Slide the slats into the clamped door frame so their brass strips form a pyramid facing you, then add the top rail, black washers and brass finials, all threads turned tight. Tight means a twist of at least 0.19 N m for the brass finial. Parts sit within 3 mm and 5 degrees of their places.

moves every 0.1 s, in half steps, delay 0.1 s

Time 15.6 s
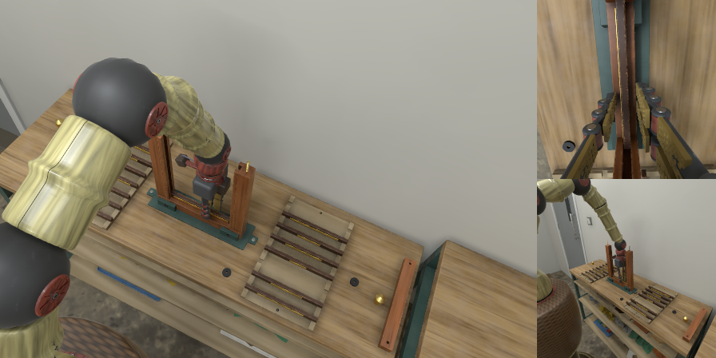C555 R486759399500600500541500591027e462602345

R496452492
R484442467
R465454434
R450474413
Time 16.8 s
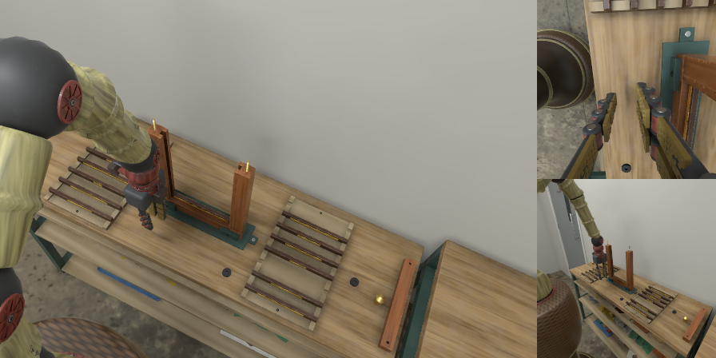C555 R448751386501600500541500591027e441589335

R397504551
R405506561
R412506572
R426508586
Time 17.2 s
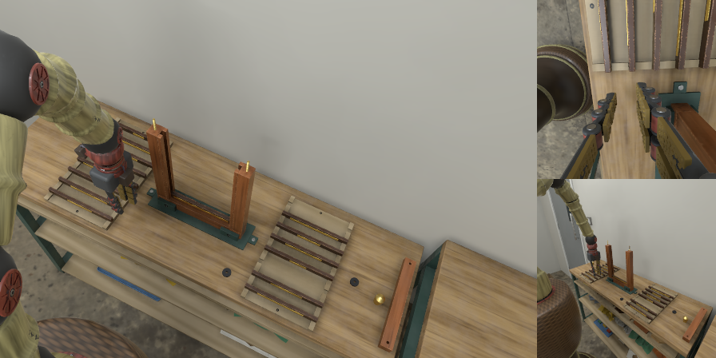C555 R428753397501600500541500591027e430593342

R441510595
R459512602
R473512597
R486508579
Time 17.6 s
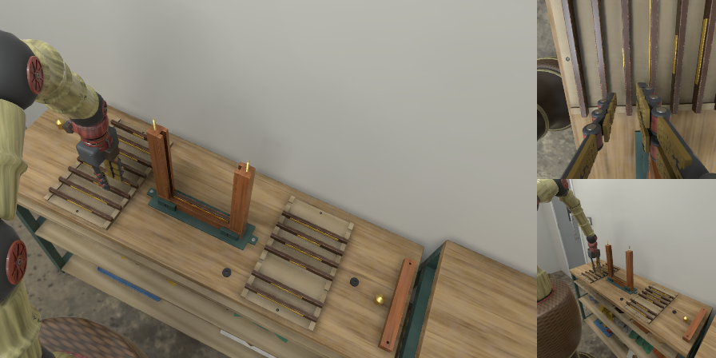C555 R416756419500600499541501591027e422604355

R495504554
R501498526
hold
hold
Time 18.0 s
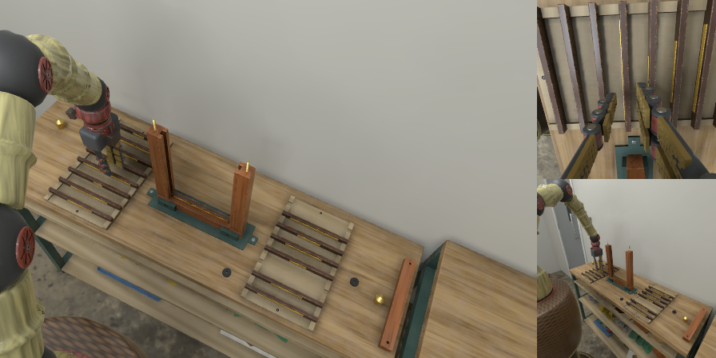C555 R416757427500600499541500591027e422608358

hold
R500510498
R500524498502500498500
R500536496
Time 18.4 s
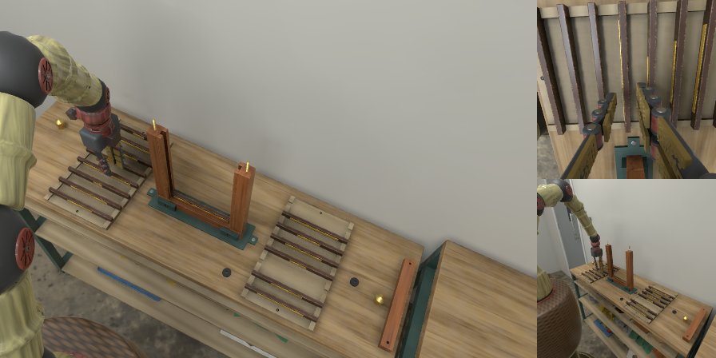C555 R416758427500600500541500591027e422608358

R500538496
R502530496
R502520496500500500473
R502508498
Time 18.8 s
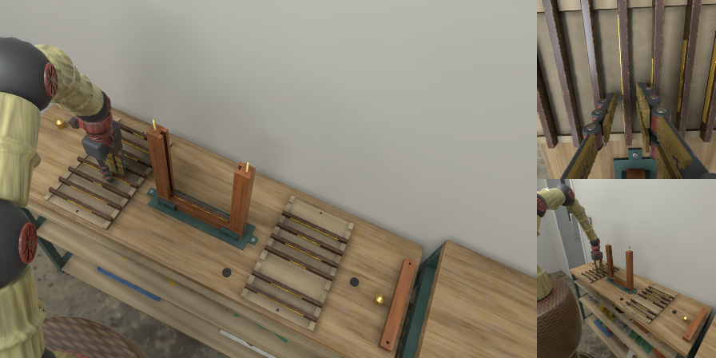C555 R416766427501600500541499591027e422613361

R500502498
hold
hold
hold
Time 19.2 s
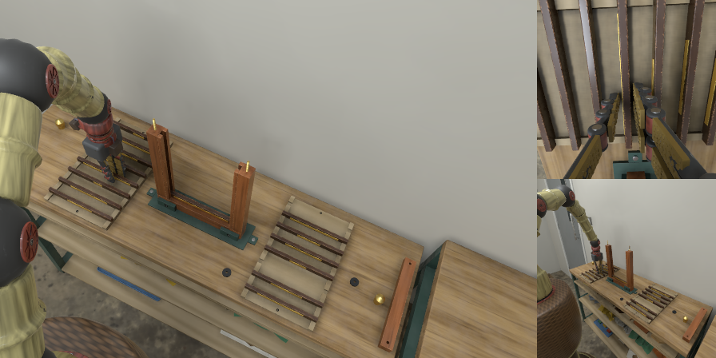C555 R416767427501600500541499591015e422614362

hold
hold
hold
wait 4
R500470496
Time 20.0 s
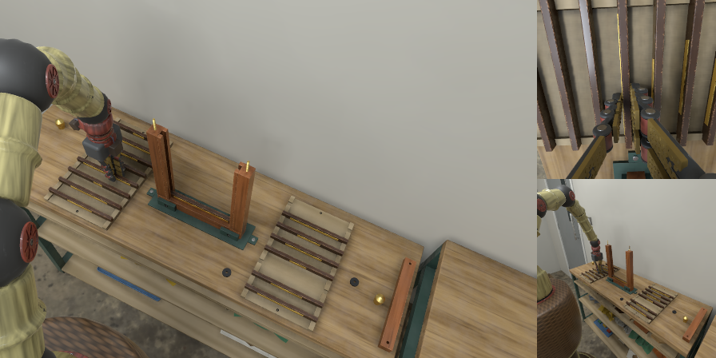C555 R416767427501600500541499591010e422614362

R500444496
R504410496
R508396492
R512384497
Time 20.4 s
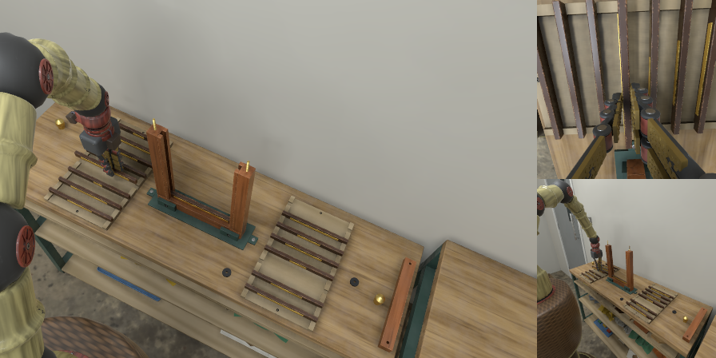C555 R416758426501600501541499591010e422608358

R512382497
R512380497
R512380495
R512380495
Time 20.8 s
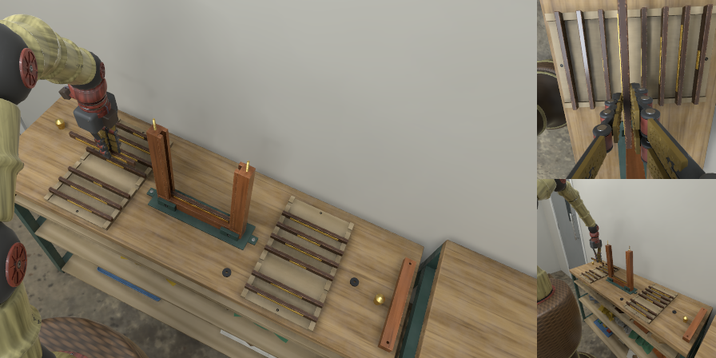C555 R418732426501600501541499591010e424591345

R512380495
R514380495
R516382495
R520382493
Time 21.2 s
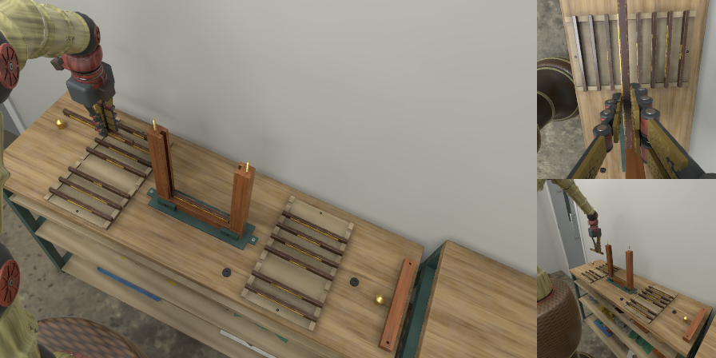C555 R420711425501600501541499591010e426583337

R529384487
R545390482500500502500
R559400475
R576416470
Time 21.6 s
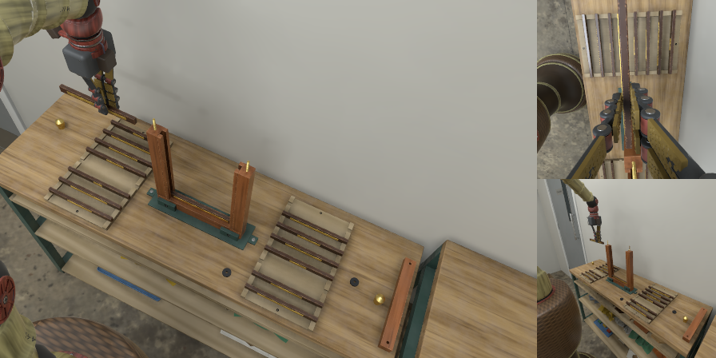C555 R426689423500600501541499591010e428576326

R588434464500500502500
R598454459
R604470455500500502500
R606484453
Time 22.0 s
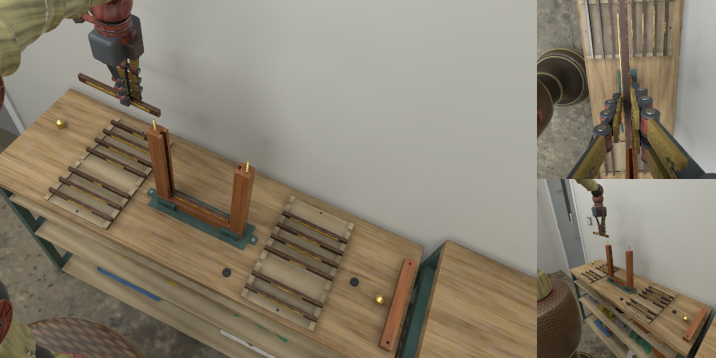C555 R443675417498600502541499591010e434570317

R606492453500500502500
R606498453
R608498453
R608502453500500500500
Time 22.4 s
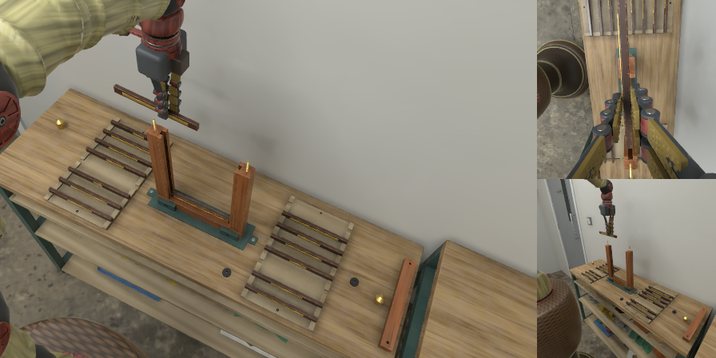C555 R467674407496600502541500591010e441569310

R602512457500500502500
R576542468
R543570482
R512574493
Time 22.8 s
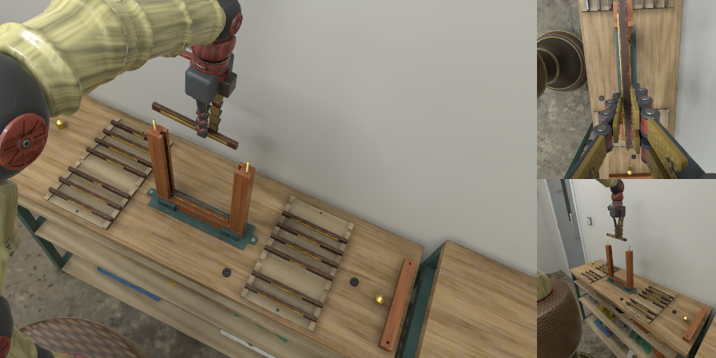C555 R485679399494600502541500591010e447570311

R498554498
R496524498
hold
hold
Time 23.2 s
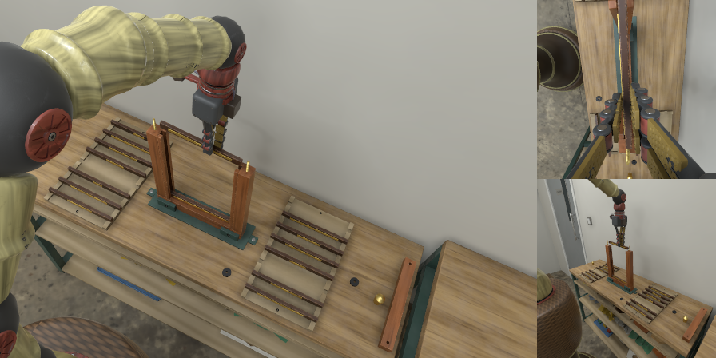C555 R485689399495600502541500591010e448572313

hold
R500506500
R500514500
R502512498
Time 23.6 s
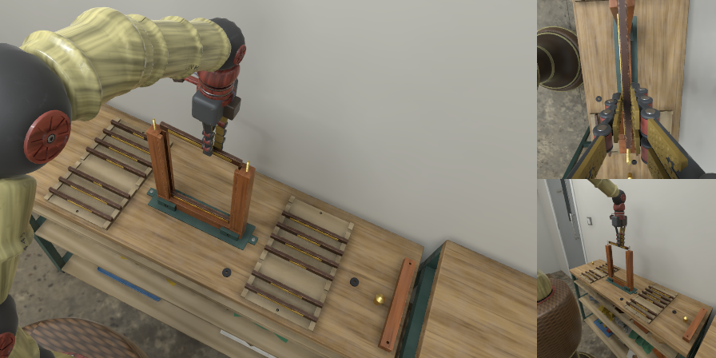C555 R486689399495600502541500591010e448572313

R504504496500500498500
R504504496500498496500
R502510498498498492500
R502530498e505506524
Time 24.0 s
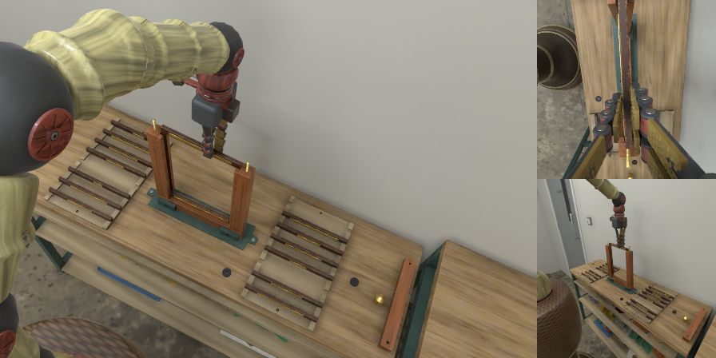C555 R486692399497600501541500591010e449573314

R502556498500500498500
R502582498
R502602498
R500610498
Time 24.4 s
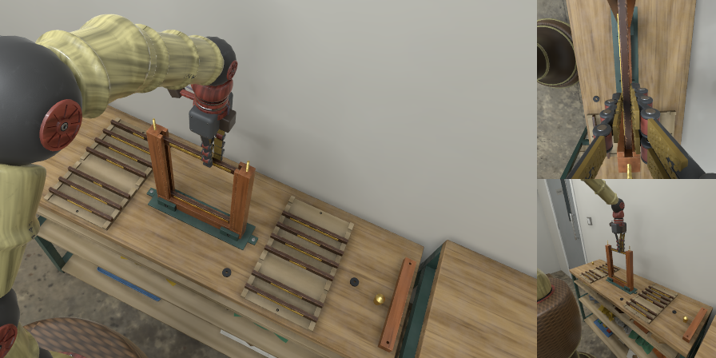C555 R485702399500600500541500591010e450575319

R500614498
R500612498
R500610498
R498610498
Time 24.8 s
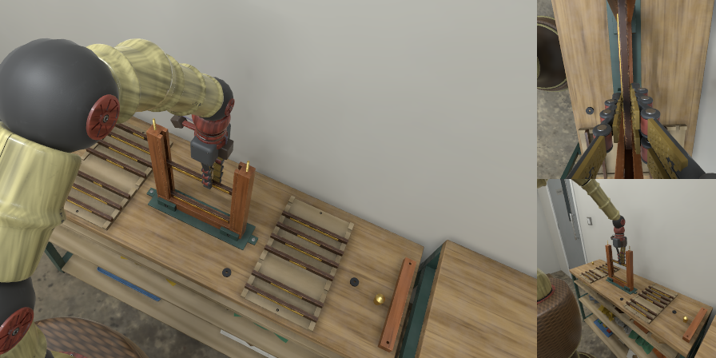C555 R485725399500600500541500591010e455583329

R498608498500500498500
R498592498
R498572496
R500542496
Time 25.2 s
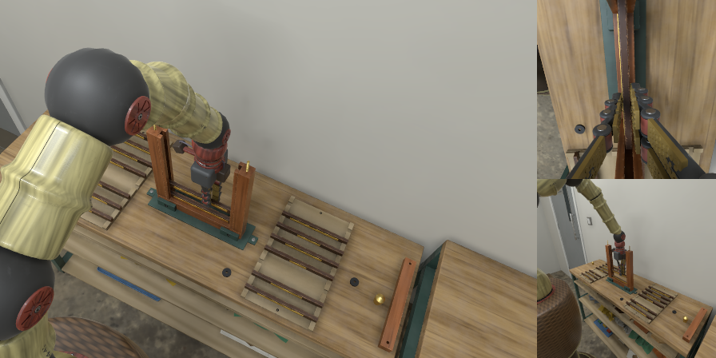C555 R485747399500600500541500591010e459595340

R500524496502500500517
R502508498
R500502496
hold
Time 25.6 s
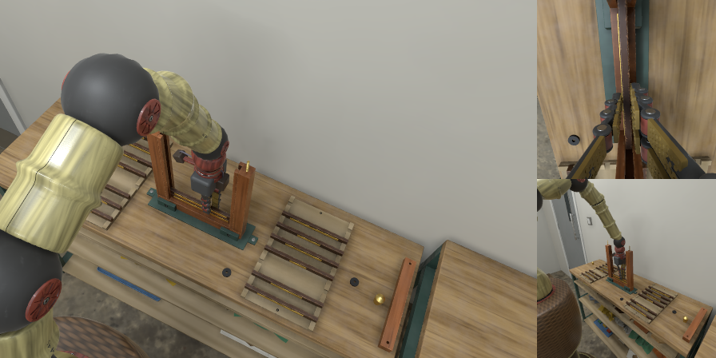C555 R485754399501600501541499591010e460599343

hold
hold
hold
hold
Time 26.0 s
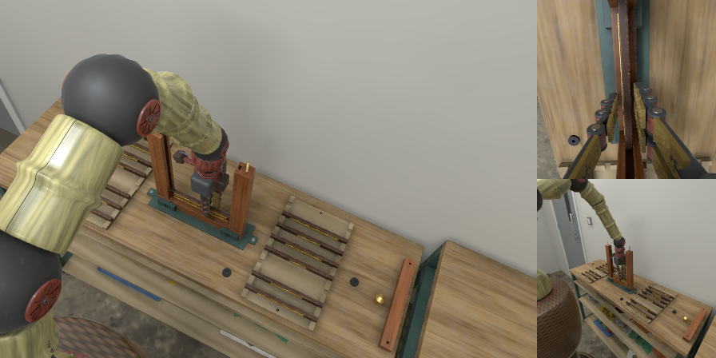C555 R485755399501600501541499591024e460599343

hold
R500472498
R498448492
R486440463
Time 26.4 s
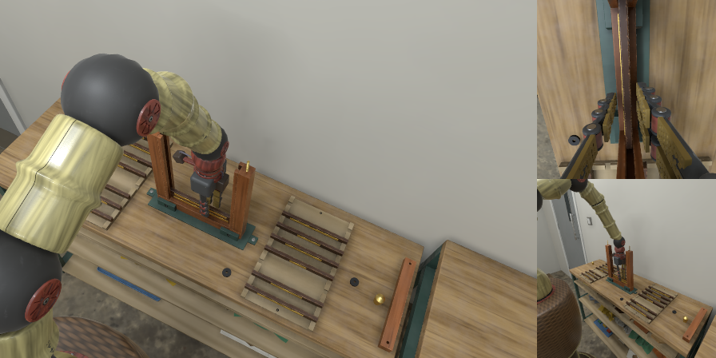C555 R485754398501600500541499591027e460598342

R468458424
R459478400
R465490394
R505502400
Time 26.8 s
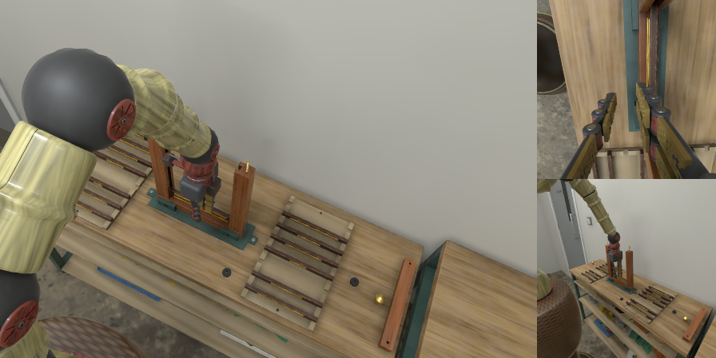C555 R479744387501600501541498591027e455588332

R552506412
R592508430
R607508443
R611508451
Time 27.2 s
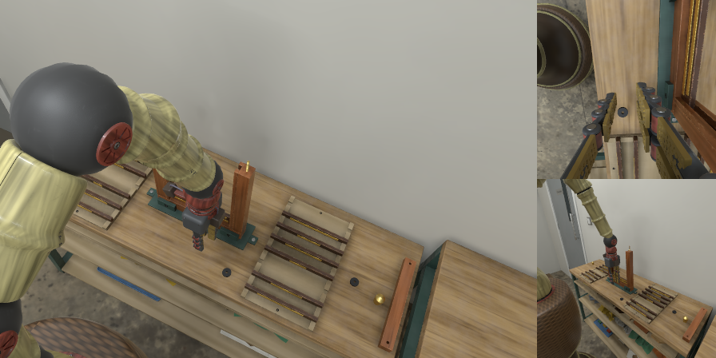C555 R487746369501600501541499591027e460586323

R610508453
R612506455
R614506460
R617508474
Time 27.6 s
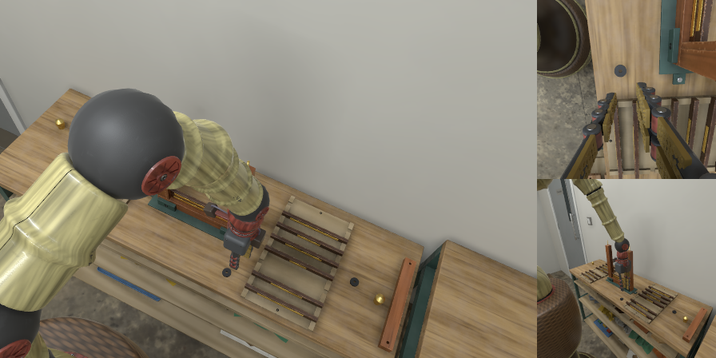C555 R509748359500600501541499591027e472589319

R618510494
R613512522
R606514547
R593514569
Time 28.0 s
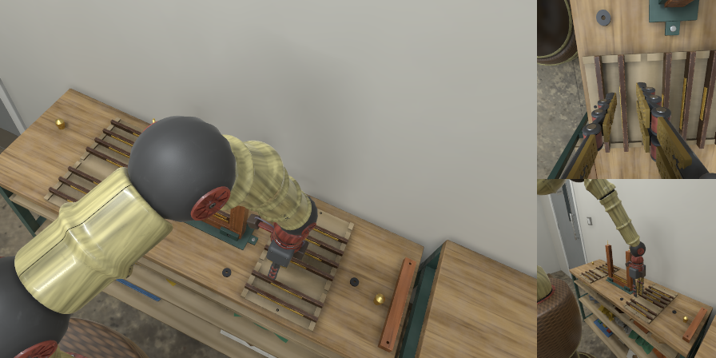C555 R532750358500600501541499591027e485595319

R582512584500500498500
R574510592
R569510594
R566510591
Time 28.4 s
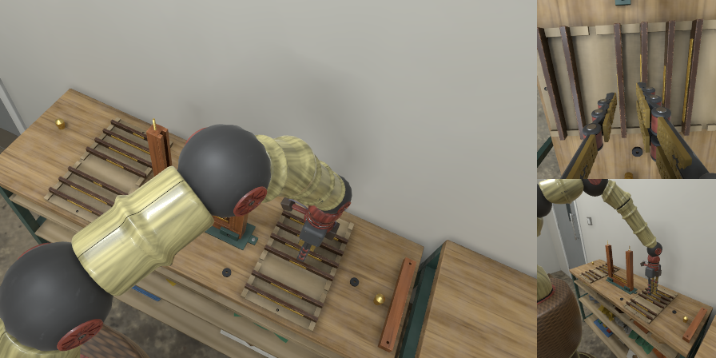C555 R550754373499600500541500591027e495607327

R562508585
R549506568
R532502548
R515500523
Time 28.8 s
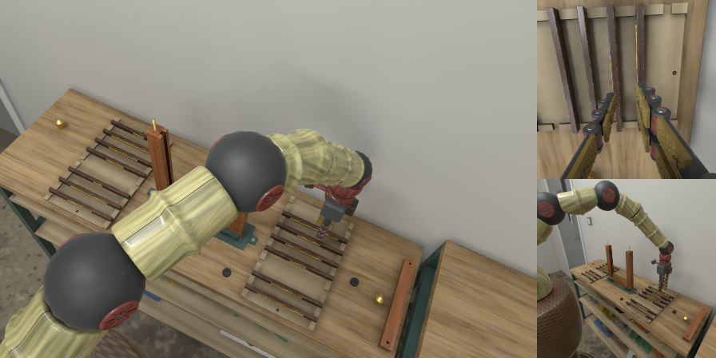C555 R564757391499600500541500591027e502622337

hold
hold
hold
hold
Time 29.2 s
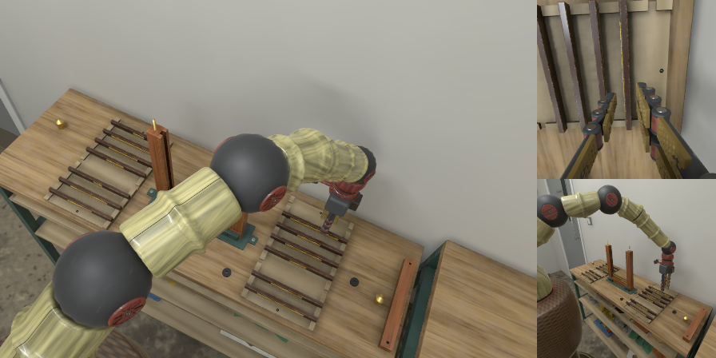C555 R565757393500600501541499591027e503623337

hold
R496496500
R494496502
hold
hold
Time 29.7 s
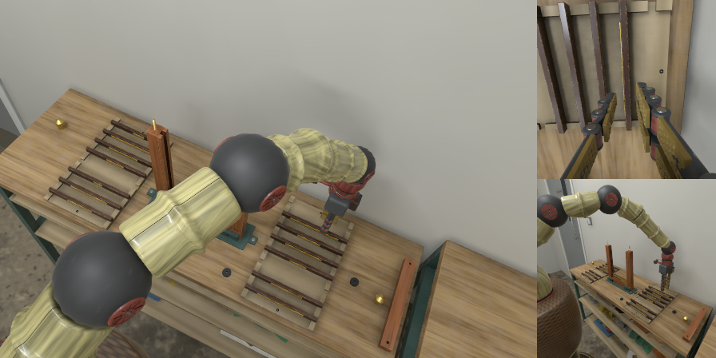C555 R565757393500600501541499591027e502623337

hold
R498510498
R498524500
R498536500
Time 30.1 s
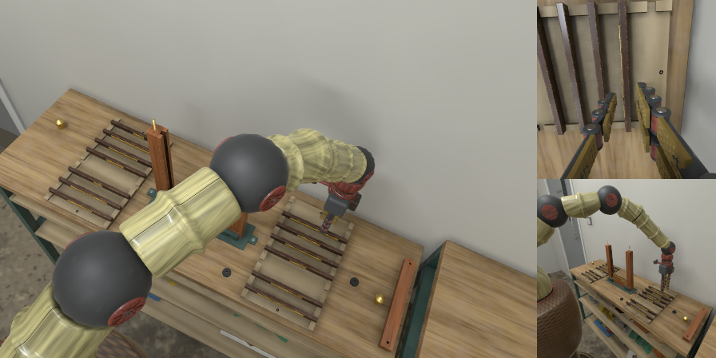C555 R565759394500600501541499591027e503623337

R498538500
R496530498
R496520498500500500473
R498506500
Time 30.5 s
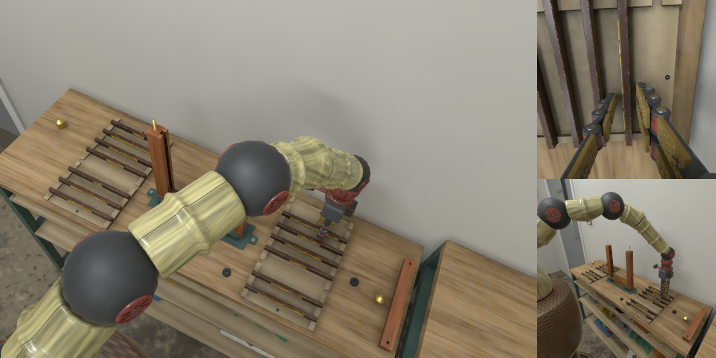C555 R565766394500600500541500591027e504629339

R498502500
hold
hold
hold
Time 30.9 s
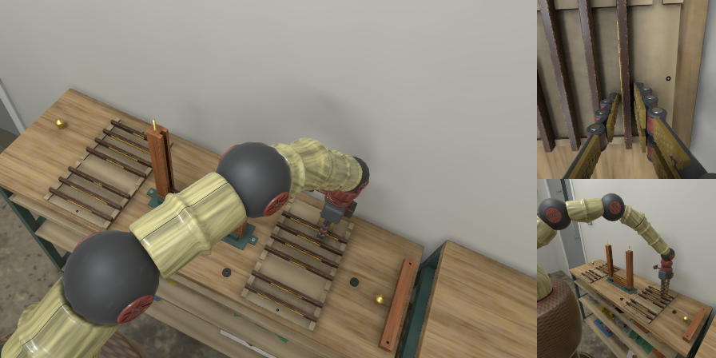C555 R565767394500600500541500591013e505630339

hold
hold
hold
R498470498
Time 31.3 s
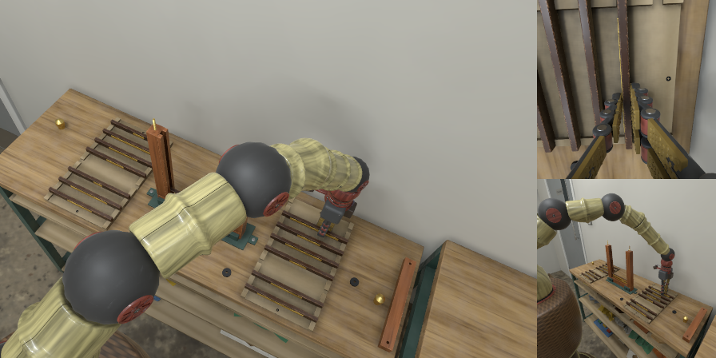C555 R565767394500600500541500591010e505630339

R496444498
R492410494
R485394489
R483380487
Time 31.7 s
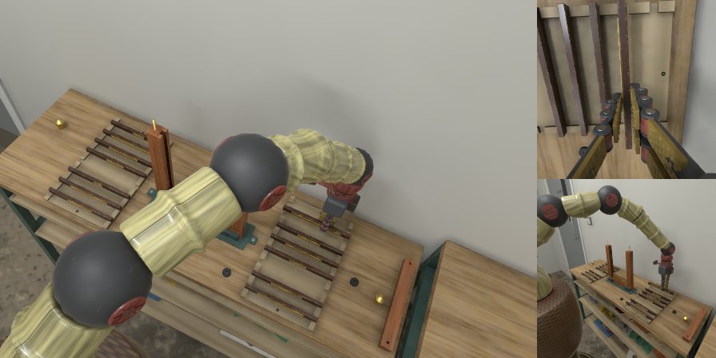C555 R564753393501600501541499591010e501619336

R481380485
R481382485
R479382485
R479380485
